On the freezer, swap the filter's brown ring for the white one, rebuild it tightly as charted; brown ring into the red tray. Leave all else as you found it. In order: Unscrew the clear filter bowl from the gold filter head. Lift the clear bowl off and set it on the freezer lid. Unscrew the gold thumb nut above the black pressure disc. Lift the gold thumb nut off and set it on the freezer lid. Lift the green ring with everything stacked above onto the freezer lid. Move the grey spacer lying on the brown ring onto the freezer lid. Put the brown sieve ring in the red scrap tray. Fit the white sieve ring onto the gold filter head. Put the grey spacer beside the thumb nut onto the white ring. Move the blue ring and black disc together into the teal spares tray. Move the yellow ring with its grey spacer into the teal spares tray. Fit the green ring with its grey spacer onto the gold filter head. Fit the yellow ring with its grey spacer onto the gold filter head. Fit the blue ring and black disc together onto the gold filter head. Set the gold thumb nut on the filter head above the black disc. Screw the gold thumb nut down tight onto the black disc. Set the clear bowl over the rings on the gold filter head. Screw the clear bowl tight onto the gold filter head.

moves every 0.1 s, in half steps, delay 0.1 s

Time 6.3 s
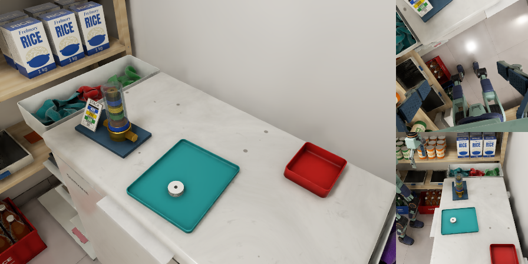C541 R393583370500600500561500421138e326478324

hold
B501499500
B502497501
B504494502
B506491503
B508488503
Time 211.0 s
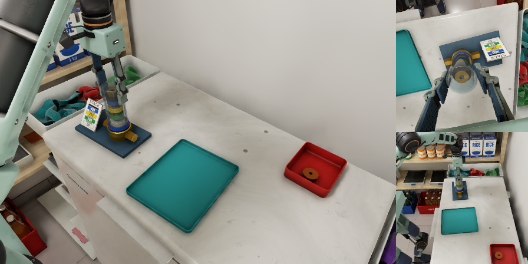C541 R444610412501600499416501554055e470503337

R500500500500502500490
R500500500500500500490
hold
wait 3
R500500500500546500500
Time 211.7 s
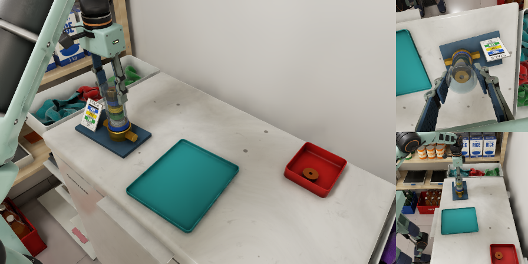C541 R444610412501600500416501554055e470503337

R498500499500592500500
R498500499502610501500
R498500499502612501500
R498500501502612499500
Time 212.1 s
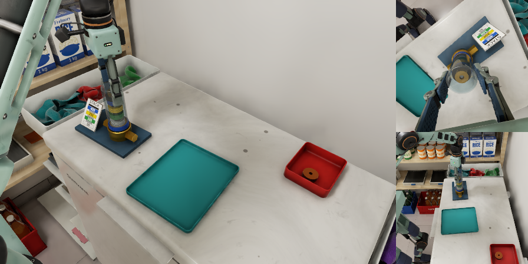C541 R444610412501600499456501590055e465501336

R498500501502610499500
R498500501502612499500
R498500501502612499500
R498500501504610499500
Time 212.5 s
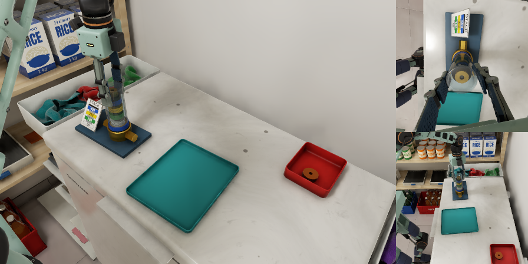C541 R444610412501600498537501593055e458499337

R498500501504612499500
R498500501503610497500
R498500501503610497500
R497500503503612497500
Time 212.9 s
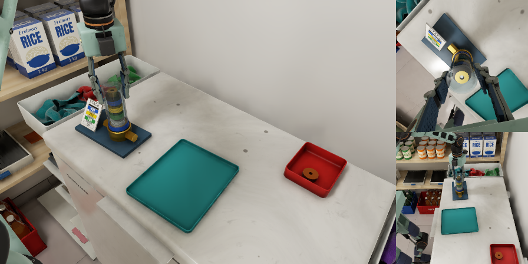C541 R444610412500600498593501536055e452497337

R497500503503610497500
R497500503501610496500
R498500501501612496500
R498500501501612496500
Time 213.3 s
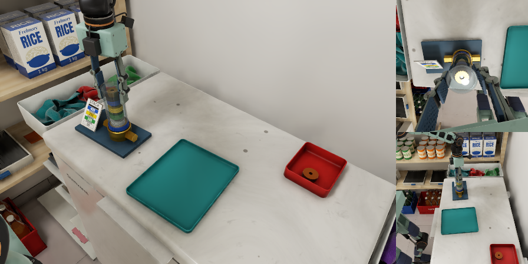C541 R444610412499600499589501455055e446496336

R498500501499612496500
R498500501499612496500
R498500501499610498500
R498500501499612498500
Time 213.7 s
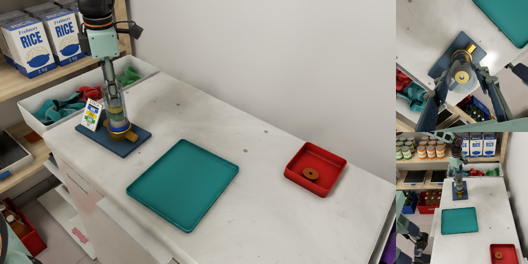C541 R444610412500600500527500404055e440495336

R498500501498606499500
R498500501498576499500
R498500501498544499500
R498500501498530499500
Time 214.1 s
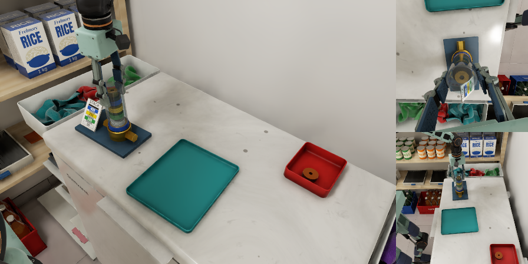C541 R444610412501600500456501410055e434496337

R498500499498528499500
R498500499500526500500
R498500499499526502500
R498500499499520502500
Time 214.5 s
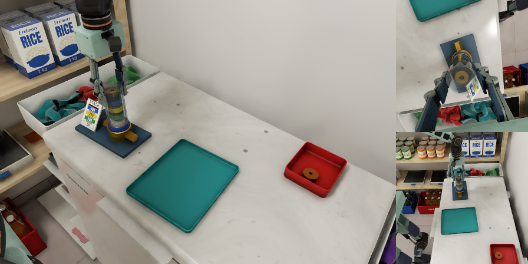C541 R444610412501600500439501421054e432496337

R498500499500514500500
R496500499500512500500
R498500499500510500500
R498500499499510502500
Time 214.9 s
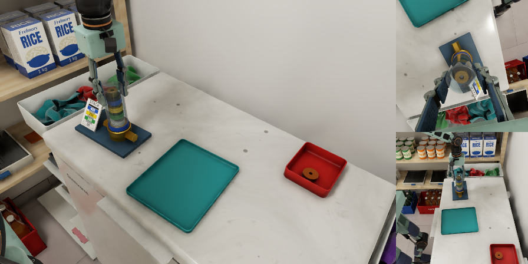C541 R444610412501600500430501428055e432496337

R498500499499512502500
R499500498500512500500
R500500500500498500500
hold
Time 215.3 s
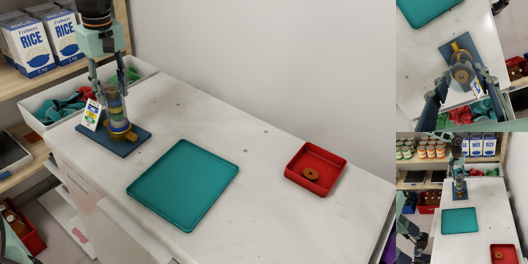C541 R444610413501600500427501432054e431497337

hold
hold
hold
R501500498500498500513
hold
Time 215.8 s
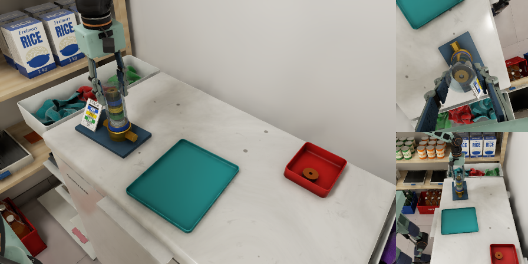C541 R444610413501600500427501431055e431497337

R500500500
hold
R500498500
R500486500
R500472500498500499500
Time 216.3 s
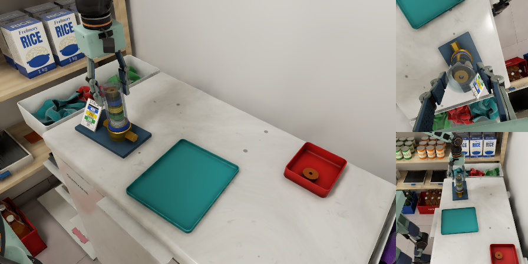C541 R444610413501600500428501431067e431496337

R500450500
R502432494500490500500
R499418473500452500500
R498416448499414502500
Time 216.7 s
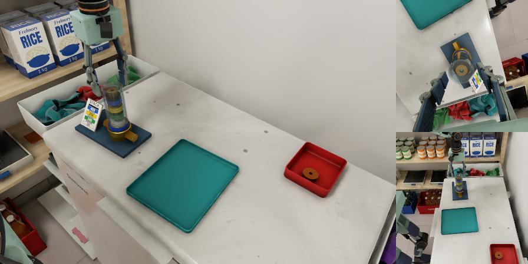C541 R444600412501600499430500429067e432493333

R499432421498396501500
R500454404498396499500
R497470399498398499500
R496480401498402499500
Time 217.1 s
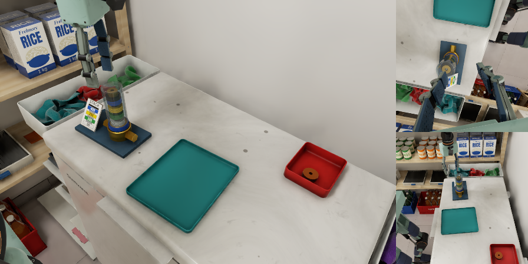C541 R444586397501600500492500400067e436483315

R498490425498426501500
R499496452496454501500
R497500481496480499500
R499500496498494499500
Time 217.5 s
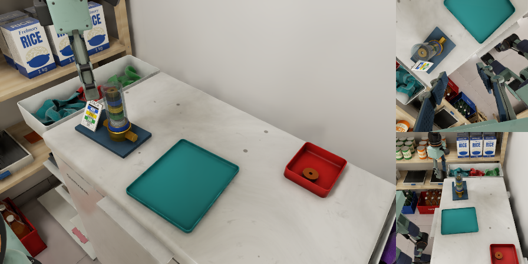C541 R443582381501600500546500411067e438478300

R500500500
hold
hold
hold
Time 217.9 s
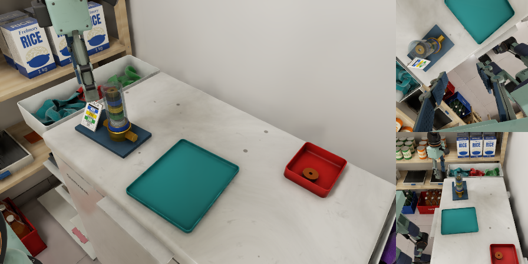C541 R443582380501600499549499413067e438478299

hold
hold
hold
hold
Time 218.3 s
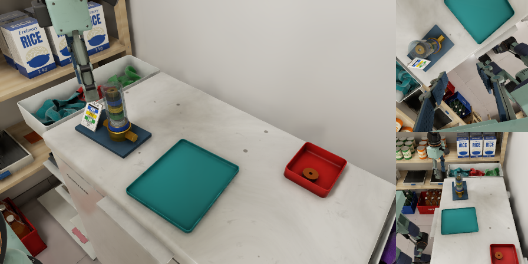C541 R443582380501600499549499413067e438478299

hold
hold
hold
hold
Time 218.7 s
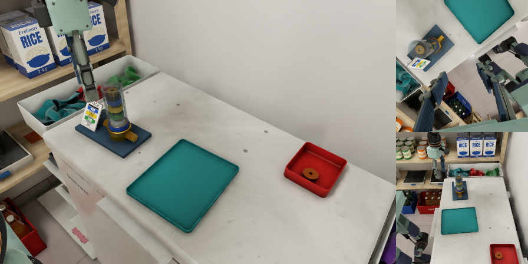C541 R443582380501600499549499413067e438478299

done
